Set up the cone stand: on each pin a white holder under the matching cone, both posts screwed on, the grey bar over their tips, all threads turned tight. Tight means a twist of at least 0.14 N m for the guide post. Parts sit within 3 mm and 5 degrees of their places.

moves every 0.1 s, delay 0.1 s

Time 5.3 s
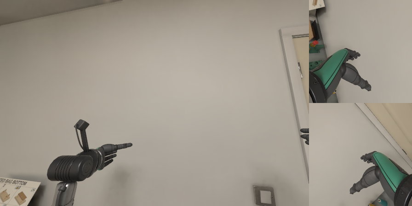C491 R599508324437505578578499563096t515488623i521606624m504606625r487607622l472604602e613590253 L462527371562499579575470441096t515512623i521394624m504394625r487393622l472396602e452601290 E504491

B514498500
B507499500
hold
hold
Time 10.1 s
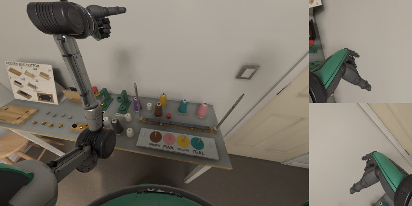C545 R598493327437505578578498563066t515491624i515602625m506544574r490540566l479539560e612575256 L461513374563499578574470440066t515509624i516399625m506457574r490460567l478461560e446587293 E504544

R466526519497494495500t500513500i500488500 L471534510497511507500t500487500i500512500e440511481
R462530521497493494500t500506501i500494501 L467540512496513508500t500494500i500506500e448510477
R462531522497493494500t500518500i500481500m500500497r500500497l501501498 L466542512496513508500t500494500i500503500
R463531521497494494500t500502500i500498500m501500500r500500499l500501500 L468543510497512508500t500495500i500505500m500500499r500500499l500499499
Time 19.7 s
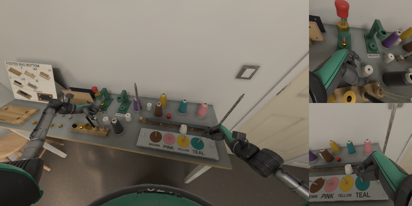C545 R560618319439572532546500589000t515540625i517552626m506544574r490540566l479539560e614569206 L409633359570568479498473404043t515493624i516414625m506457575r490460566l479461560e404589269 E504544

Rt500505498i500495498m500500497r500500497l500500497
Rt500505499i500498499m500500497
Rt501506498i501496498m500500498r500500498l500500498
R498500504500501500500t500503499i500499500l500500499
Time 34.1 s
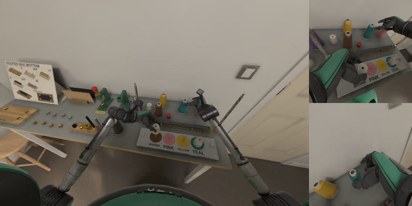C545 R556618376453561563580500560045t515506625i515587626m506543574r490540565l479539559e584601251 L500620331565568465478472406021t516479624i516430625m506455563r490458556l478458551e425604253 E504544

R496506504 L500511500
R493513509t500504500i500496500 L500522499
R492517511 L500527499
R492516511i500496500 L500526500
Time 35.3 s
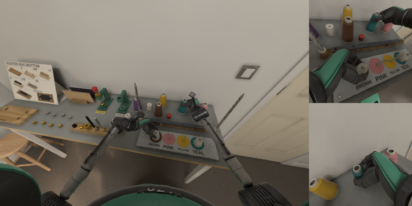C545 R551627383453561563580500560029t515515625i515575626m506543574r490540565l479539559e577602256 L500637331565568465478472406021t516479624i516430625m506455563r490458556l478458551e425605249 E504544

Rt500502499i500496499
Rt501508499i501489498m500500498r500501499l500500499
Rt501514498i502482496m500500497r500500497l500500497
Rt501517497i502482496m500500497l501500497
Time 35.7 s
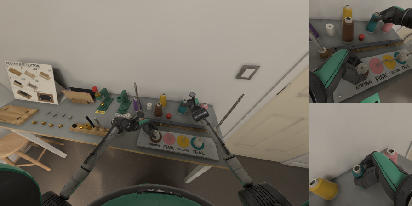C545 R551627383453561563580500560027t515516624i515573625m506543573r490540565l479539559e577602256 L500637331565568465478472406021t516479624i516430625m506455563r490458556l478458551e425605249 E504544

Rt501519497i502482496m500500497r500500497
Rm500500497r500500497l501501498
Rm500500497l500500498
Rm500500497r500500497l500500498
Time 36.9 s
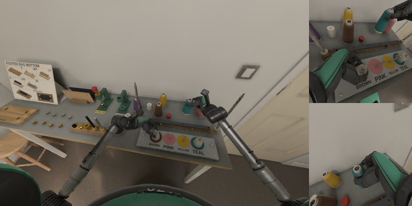C545 R554612368444562555570500572026t515517624i514572625m506544563r490541557l478541552e593597247 L500633331565568465478472406026t515482624i516427625m506455563r490458556l478458551e425605249 E504544

R510480454500487500500m500501499r500502499 L505466498502491500500t500512500i500486500m500502507r500501506l500501503
R510481453500487500500 L510469496503486500500t500508500m500501507r500501504l501502505
R509483453500487500500e541447464 L513474496504483500500m500500505r500500503l501501503
R507485453500488500500 L512478503505482500500m500499504r500500502l500500503
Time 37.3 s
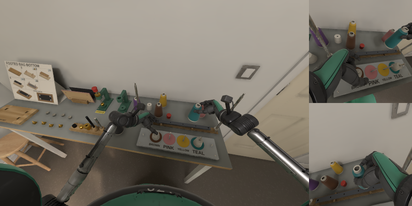C545 R559603345434562542553500585026t514517624i514572625m506545562r490543556l478541551e616577228 L503618331570569482497477403044t515494624i516412626m506457572r490460562l478460556e428606245 E504544

R504488453500489501500e520455462 L509482510505482501500r500500502l500500502e518504495
R502492455500488501500e507467459 L505488514504482501500r500500502e508502503
R502495457500487500500e501473461 L502494515504482500500r500500502e500500506
R503501466500491500500e495484467 L500496517505482500500r500500502l500500501e502500505
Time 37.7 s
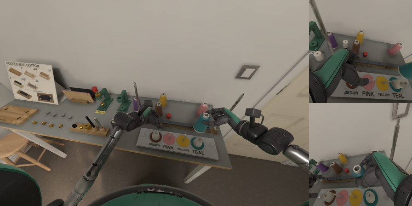C545 R560600325427562530538500592026t514517624i514572625m506545562r490543556l478541551e620562211 L506613337571570505523483404045t515494624i516412625m506456574r490460564l478460558e432607245 E504544

R503508477501496500500e491498476 L500498518505482500500e504500507
R502508489e493503487 L500499521505482500500r500500501e503499512
R501504496500499500500e498501496 L498501524505482501500l501501501e502498517
Re500499500 L497501527505482501500e503497521
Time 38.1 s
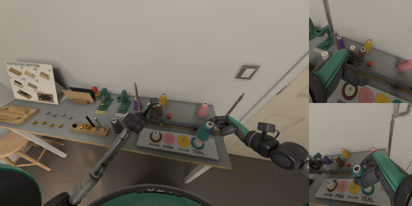C545 R561602319426561528535500594026t514517624i514572625m506545562r490543556l478541551e617561205 L505613347566570529548491413045t515494624i516412625m506456574r490460566l478460559e433607250 E504544

L497502528505482500500e504497524
L497502526504481500500e505496525
L497502524504481500500e507495526
L498500520505482501500e510494523
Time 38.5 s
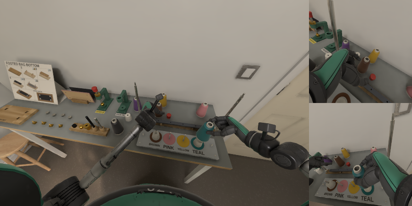C545 R561602319426562527534500594026t514517624i514572625m506545562r490543556l478541551e618561204 L503613359555567550570496429045t515494624i516412625m506456574r490460566l479461560e435605261 E504544

L499501517505483501500e512495520
L498501518503487500500e509493521
L497502521502492500500e503491523
L498501515e500493516
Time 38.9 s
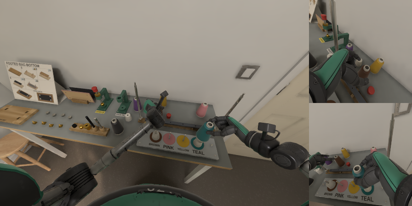C545 R561602319426561527535500594026t514517624i514572625m506545562r490543556l478541551e617561204 L502614368543565563582500443045t515494624i516412625m506456574r490460566l479461560e438602270 E504544

L499501506500499500500
hold
hold
hold
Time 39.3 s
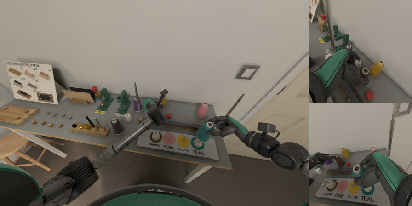C545 R561602319426562527535500594026t514517624i514572625m506545562r490543556l478541551e618561204 L502614369542565563583500444045t515494624i516412625m506456574r490460566l479461560e439601271 E504544

hold
hold
R500512500 L502508502t500495500i500505500e497497505
R500525500 L504517505e496495510
R501532500 L505521507i500505500e500496508
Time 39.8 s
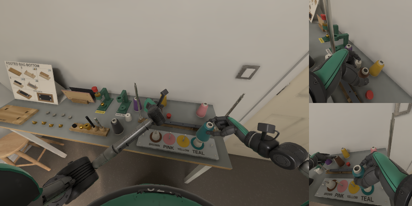C545 R561606319426562527534500594026t514517624i514572625m506545562r490543556l478541551e618562205 L502617370543565563583500444041t515492624i516415626m506456574r490460566l479461560e438600273 E504544

R501532500 L505520508t500496500i500505500e505498504
R500527500 L506517507t499496500i499505500e507499502
R500522500 L505514505t500497500i500505500e506500502
R500517500 L502508503t500497500i500505500
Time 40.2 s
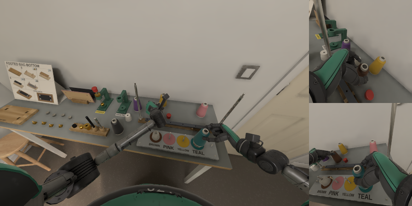C545 R561617319426561527534500594026t514517624i514572625m506545562r490543556l478541551e617565207 L504624373543565563583500444034t515487624i515420626m506456574r490460566l479461560e440600274 E504544

R500513500 Lt500496500i500505500
R500507500 Lt500496500i499500500
Lt500496500i500499500
Lt500496500
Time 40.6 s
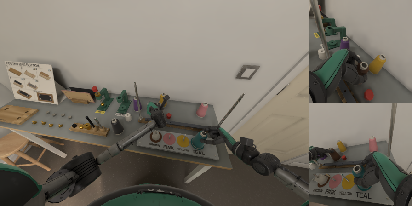C545 R561623319426561527534500594026t515517624i514572625m506545562r490543556l478541551e617567209 L505626374543565563583500444028t515483624i515423626m506456574r490460566l479461560e441600275 E504544

Lt500496500
Lt500496500
Lt500499500
Lt500495499i500507499l500500499
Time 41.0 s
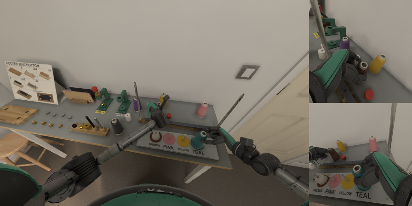C545 R561623319426561527535500594026t515517624i514572625m506545562r490543556l478541551e617567209 L505626374543565563583500444024t515479624i515423625m506456574r490460566l479461559e441600275 E504544

L500500500t501489498i501514498m500500497r500500497l500500497
Lt501483496i502518496
Lm500500497r500500497l501500497
Lt501482496i502517497m500500497r500500497l501499498
Lm500500497r500500497l501499498
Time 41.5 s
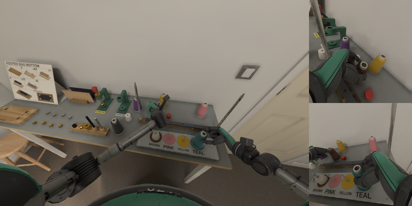C545 R561623319426561527535500594026t515517624i514572625m506545562r490543556l478541551e617567209 L505626374543565563583500444022t515478624i515425625m506456571r490460563l479461556e441600275 E504544

Rt500514498i502486497 L500498499t501483496m500500497r500500497l500500498
Rt500505499i501495499 L500487497500502500500m500500497r500500497l500500498
R500499500t500499500i500501500 L500474493500503500500
R501498500t500499500i500501500 L499465483500505500500m500500497r500499498l500499498
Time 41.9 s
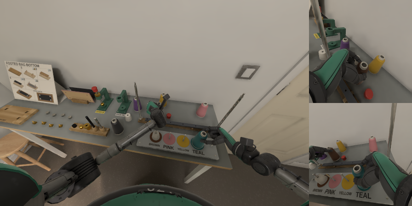C545 R561623319426562527535500594028t515516624i515573625m506545562r490543556l478541551e617567209 L505621372544565562582500442022t515478624i516425626m506456566r490460559l479460553e439600275 E504544

R502497500t500498500i500502500 L498461471500507500500e479500493
R505490498t500498500i500502500 L496463462500508500500e475500490
R510482497500501500500t500495500i500507500m500499502r500499501l500499501 L496467456500509500500t502483496m500499498r500499499l500499499e475501487
R520482499500504500500t500491500i500511500m500499506r500499502l500499504 L495472453500509500500e475502484
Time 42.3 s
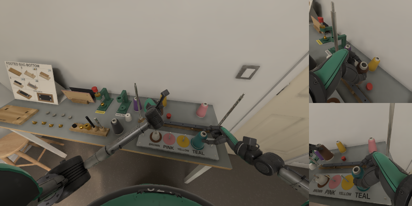C545 R564619319426562528535500594033t515513624i515577625m506545563r490543556l478541551e619562208 L504606357551565557575500433022t515478624i516425626m506456564r490459557l478459552e430600270 E504544

R530486503500507500500t500494500r500498506l500499503 L494476452500509500500e474500482
R537491504500509500500m500500506r500499504l501499506 L492485451500508500500r499499499e473499479
R540495504500510500500m500500506r500497504e495497488 L490493451500507500500e472498476
R536497502500510500500r500498503l501499504e491506485 L491503459500506500500e474497476
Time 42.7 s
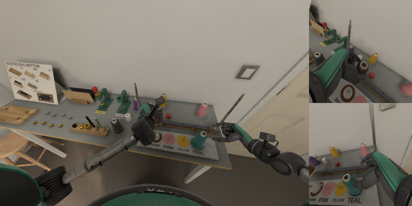C545 R576615320430562535544500590043t515507624i515586625m506544570r490541561l478540557e619558205 L502599339556565551567500426023t515478624i516425626m506455563r490458556l478458551e421600264 E504544

R528495500500508500500m500500503r500499503e489508486 L492508471500504500500e478496480
R516497499500505500500e493506491 L496507485
R506499500e497503496 L499503495
Rr500501501e498503499
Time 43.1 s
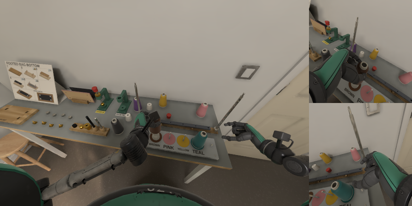C545 R586614321433562542553500585043t515507624i515586625m506544574r490539564l479539559e616559201 L500601328559565549563501423023t515478624i516425626m506455563r490458556l478458551e413599257 E504544

Rr500501501
Rr500501501
hold
Rr500500501 L499499499500501500500t503483496r500499499
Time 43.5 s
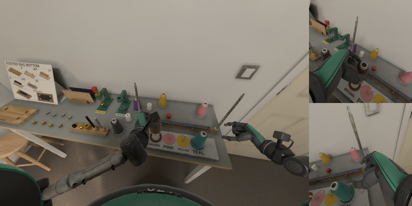C545 R586614321433562542553500585043t515507624i515586625m506544574r490540565l479539559e616560200 L499601328559565548563500423023t515478624i516425626m506455563r490458556l478458551e413599256 E504544

hold
hold
Rm500500501 L501512500
L502525500
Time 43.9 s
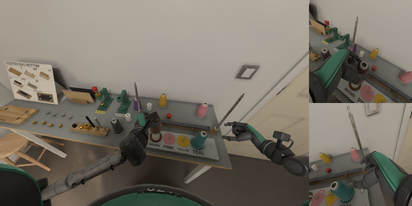C545 R586614321433562542553500585043t515507624i515586625m506544574r490540566l479539559e616560200 L499603328559565548563500422023t515478624i516425626m506455563r490457556l478458551e412599255 E504544

L501532500
L501532500e496499493
L500528500e497499495
L499523500e498499496
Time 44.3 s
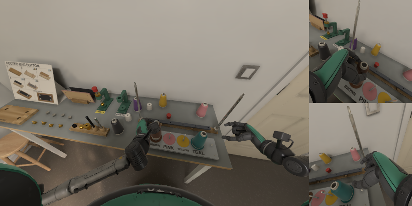C545 R586614321433562542553500585043t515507624i515586625m506544575r490540566l479539559e616560200 L500616328559565548563500422023t515478624i516425626m506455563r490457556l478458551e411599252 E504544

L499518499e499500497
L500513499
L500507499
hold
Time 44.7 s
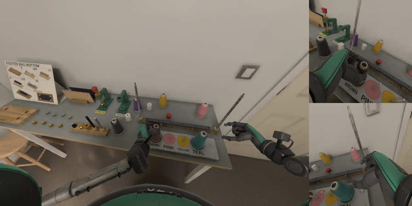C545 R586614321433562542553500585043t515507624i515586625m506544575r490540566l479539559e616560200 L500622328559565548563500422023t516478624i516425626m506455563r490457556l478458551e410599251 E504544

L500500500
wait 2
R487496500 Lt501492499i500509499
R472491501500499500500 L500499500t499500500i500501500
R460488504499499499500 L499498500t500501500i500499500
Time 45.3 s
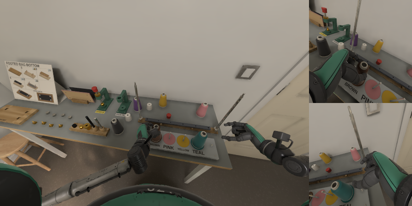C545 R582613321433562542553500585043t515507624i515586625m506544575r490540566l479539559e612566198 L500622328559565548563500422023t516478624i515425626m506455563r490457556l478458551e410599251 E504544

R454488507499499498500 L498496500t500501500i500498500
R452492514 L495488497t501501500
R453498521499499499500 L490480495t501502500i501498500
R456502527499499499500 L480475501498501502500t500510500i500492500m500501504r500500503l501502502
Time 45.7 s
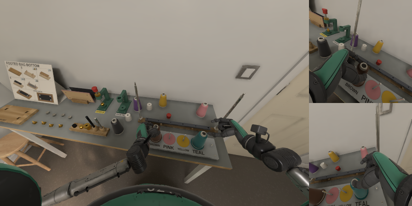C545 R563609325434563540552500586043t515507624i515586625m506544575r490540566l479539559e601584204 L498618327559565548563500422026t516480624i515423626m506455563r490457556l478458551e408598250 E504544

R458505531499499498500 L471477509496502505500t500512500i500491500m500502507r500501504l501503503e476482511
R460508533499498498500 L466488520495503508500m500502507r500502507l500502505e473477515
R461510534499498498500 L463500529494504510500t500505500m500500506e476476516
R462510534499499498500 L464508533493504510500m500500505r500500504l500500502e479477516
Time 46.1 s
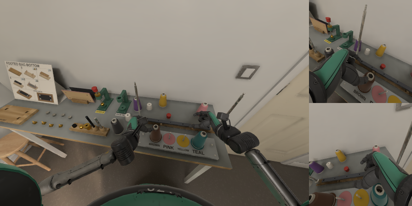C545 R547611336435565538550500587043t515507624i515586625m506544575r490540566l479539559e594595217 L488611331556571543561501421040t516491624i515414626m506457569r490459560l479461554e400592254 E504544

R463511534499499498500 L465511533493504511500r500500502l501500502e483479516
R463511535 L466511534493505512500m500500502r500500502
R463512535499499499500 L466512534493505512500l501500502
R463512534499499499500 L466513534493504512500r500500502l500500502
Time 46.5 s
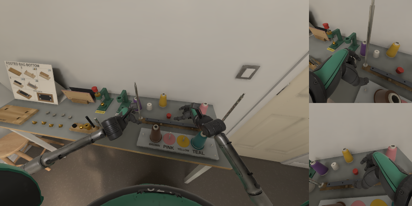C545 R529617353435567536548500588043t515507624i515586625m506544575r490540566l479539559e578605239 L470617346544584530554502416043t516493625i515413626m506457574r490459565l479461558e392581262 E504544

R464512534499499498500 L466513534493504512500
R464512535e482496541 L470513531492505512500
R464511535499499499500e493489546 L475514527492505512500
R465512535499499499500e496484548 L483518520494503510500
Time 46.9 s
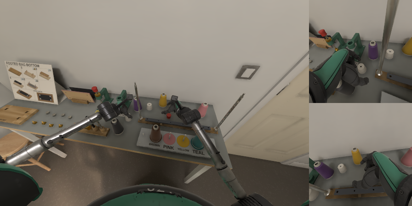C545 R513622367436569534547500588043t515507624i515586625m506544575r490540566l479539559e570603257 L456623359531594517548501412043t515493625i515413626m506457574r490459566l478461559e393578269 E504544

R465512535499500499500e492480548 L489520514497502506500
R465512535499500498500e486477547 L494514507499501503500
R467512534499499498500e475478540 L497505502
R471512528e470482529
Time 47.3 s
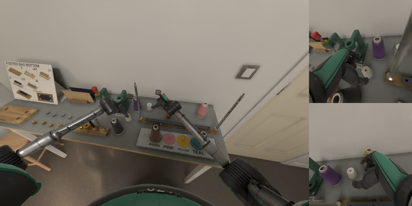C545 R497627382438572532545499589043t515507624i515586625m506544575r490540566l479539559e562594277 L451629364524596512545500411043t515493625i515413626m506457574r490459566l478461559e395579271 E504544

R477512521 L500499499500500500500
R488509512
hold
hold
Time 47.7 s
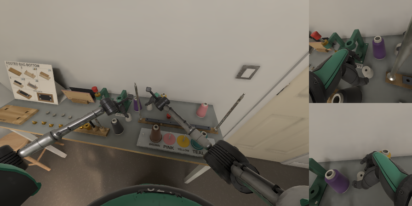C545 R488630390438572531544500590043t515507624i515586625m506544575r490540566l479539559e555590282 L451630364524596512545500411043t515493625i515413626m506457574r490459566l478461559e395579271 E504544

hold
L500500500
hold
hold
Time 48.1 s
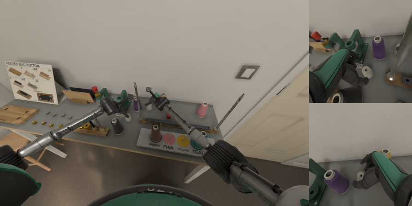C545 R489631390438572531545500589043t515507624i515586625m506544575r490540566l479539559e554590282 L451629364524596512546500411043t515493625i515413626m506457574r490459566l478461559e395579272 E504544

hold
R501508499t500504500i501496500
R501517499
R500521499t500504500i500495500
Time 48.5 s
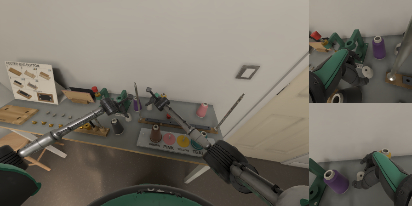C545 R489633390438572531545500589040t515509624i515584625m506544575r490540566l479539559e554591282 L451630364524596512546500411043t515493625i515413626m506457574r490459566l478461559e395579272 E504544

R500520500t500504500i500495500
R500518500i500495500
R500515500t500503500i500495500e498497503
R500508500t500504500i500495500
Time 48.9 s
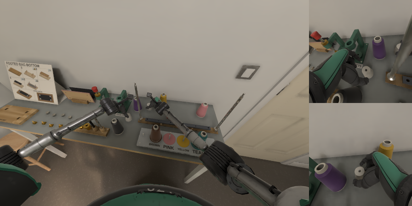C545 R489641390438572531545500589033t515513624i515578625m506544575r490540566l479539559e551590282 L451630364524596512546500411043t515493625i515413626m506457574r490459566l478461559e395579271 E504544

Rt500504500i500495500
Rt500504500i500495500
Rt500504500i500495500
Rt500504500i500495500
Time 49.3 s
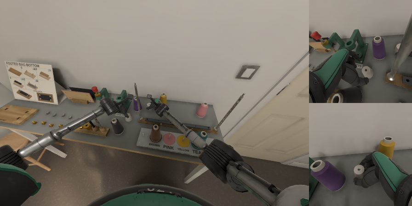C545 R489643390438572531545500589026t515517624i515573626m506544575r490540566l479539559e551590282 L451630364524596512546500411043t515493625i515413626m506457574r490459566l478461559e395579271 E504544

Rt500505500i500495500
Rt500503499i500496499
Rt500510498i501490497m500500497r500501498l500500498
Rt501516497i502484496r500500497
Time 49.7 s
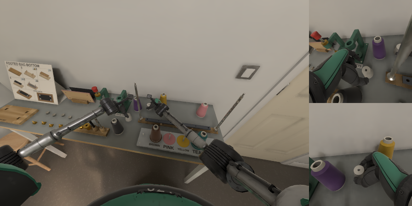C545 R489643390438572531545500589023t515519624i515569626m506544574r490540566l479539559e551590282 L451630364524596512546500411043t515493625i515413626m506457574r490459566l478461559e395579272 E504544

Rt501518496i502484495m500500497l501500497
Rt501518496i502483495m500500497r500500497
Rt501518496m500500497r500500497l501501497
Rm500500497r500500497
Rm500500497r500500497l500500498
R500498499m500500497r500500497l500500498
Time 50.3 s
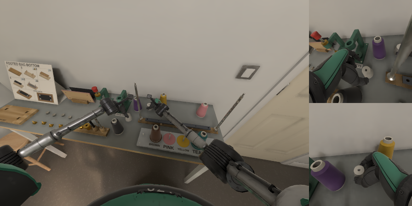C545 R489643390438572531545500589021t515520624i515568625m506544569r491540561l479540555e551590282 L451630364524596512546500411043t515493625i515413626m506457574r490459566l478461559e395579272 E504544

R500488494500502500500
R502476487500505500500m500500497r499501498l500501498
R508467477500507500500
R514465468500509500500
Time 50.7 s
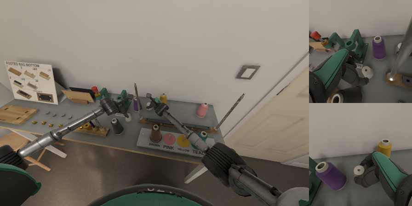C545 R489638387439572533548500588021t515520624i515568625m506544565r490540558l479540552e554592279 L451630364524596512546500411043t515493625i515413626m506457574r490459566l478461559e395579271 E504544

R521470461500512500500m500501498r500501499l500501499e526516473
R525478458500515500500e526513473
R528485456500514500500e521514466
R531488455500513500500r500502499
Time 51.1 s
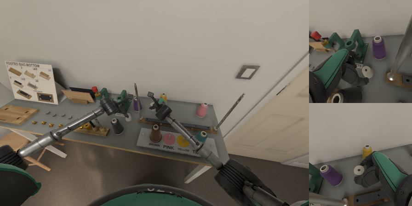C545 R499624370447572545564500577021t515520624i515568625m506545562r490541557l478541551e566601264 L451630364524596512545500411043t515493625i515413626m506457574r490459566l478461559e395579272 E504544

R532489455500512500500
R531490455500512500500
R530490454500514500500e515506464
R529491453500515500500e512504465
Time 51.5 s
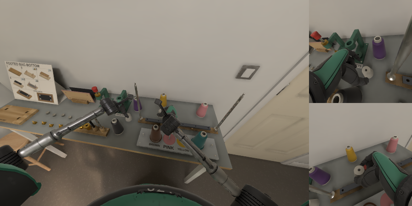C545 R513620351456572553577500564021t515520624i515568625m506545562r490543556l478541551e573605247 L451630364524596512545500411043t515493625i515413626m506457574r490459566l478461559e395579272 E504544

R524492451500513499500e512502464
R517494452500509499500e511499465
R505499460500507500500e504499472
R496504471499506500500
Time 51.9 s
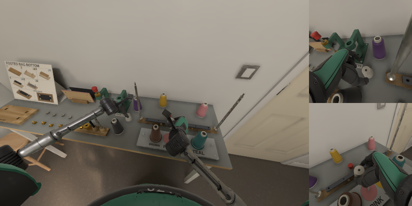C545 R522616334465572560586500551021t515520624i515568625m506545562r490543556l478541551e577605236 L451629364524596512545500411043t515493625i515413626m506457574r490459566l478461559e395579271 E504544

R494505484
R497503495500501500500
hold
hold
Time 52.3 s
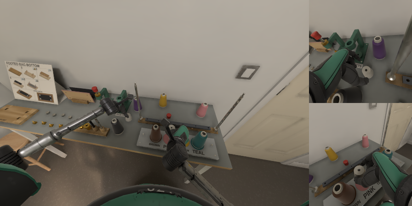C545 R521618326468572561588500547021t515520624i515568625m506545562r490543556l478541551e576605231 L451630364524596512546500411043t515493625i515413626m506457574r490459566l478461559e395579272 E504544

hold
hold
hold
R500501500
R500503500
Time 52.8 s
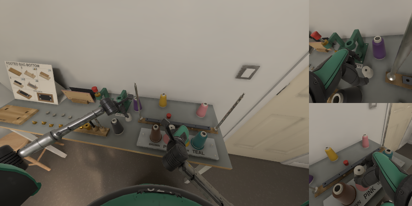C545 R521618326468572561588500547021t515520624i515568625m506545562r490543556l478541551e576605231 L451630364524596512546500411043t515493625i515413626m506457574r490459566l478461559e395579272 E504544

R500505500
R500506500
R500506500
R500506500
